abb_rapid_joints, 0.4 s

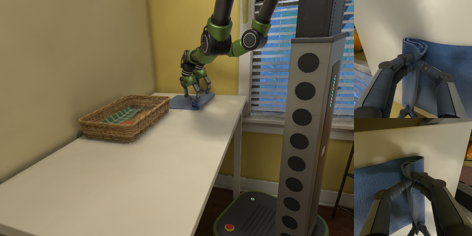R joints 4 16 68 7 -67 159, 544 -257 832, -36 -10 -93, -89 -25 37, 0, tips 0 -10 145, 12 4 147, -12 4 147. L joints -34 22 60 -14 -70 -126, 486 -69 831, -36 -11 -93, 89 26 -38, 0, tips 0 13 145, 12 -4 147, -12 -1 147. Torso joints 746. Base. Camera -321 984 1220, 63 -69 -35, -75 -65 -7
T_ROB_R: MoveAbsJ [3.7,16.4,67.9,6.6,-67.3,158.8], vmax, fine, tool0;
T_ROB_R: g_MoveTo 0.0;
T_ROB_R: Set_thumb [0.0,-9.9,144.8];
T_ROB_R: Set_index [11.5,3.6,147.5];
T_ROB_R: Set_middle [-11.5,4.2,146.7];
T_ROB_L: MoveAbsJ [-33.9,21.8,59.7,-14.5,-70.2,-126.3], vmax, fine, tool0;
T_ROB_L: g_MoveTo 0.0;
T_ROB_L: Set_thumb [0.0,13.1,144.6];
T_ROB_L: Set_index [11.5,-4.1,146.7];
T_ROB_L: Set_middle [-11.5,-1.2,146.9];
Set_torso [745.6];
Set_base [0.0,0.0,0.0];

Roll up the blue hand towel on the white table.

T_ROB_R: MoveAbsJ [1.7,26.8,48.8,3.3,-65.5,161.2], vmax, fine, tool0;
T_ROB_R: Set_thumb [0.0,17.7,128.4];
T_ROB_R: Set_index [11.5,-20.8,133.7];
T_ROB_R: Set_middle [-11.5,-17.3,134.4];
T_ROB_L: MoveAbsJ [-29.8,31.1,41.2,-8.0,-65.1,-131.1], vmax, fine, tool0;
T_ROB_L: Set_thumb [0.0,-14.6,129.5];
T_ROB_L: Set_index [11.5,17.2,134.4];
T_ROB_L: Set_middle [-11.5,21.6,133.1];
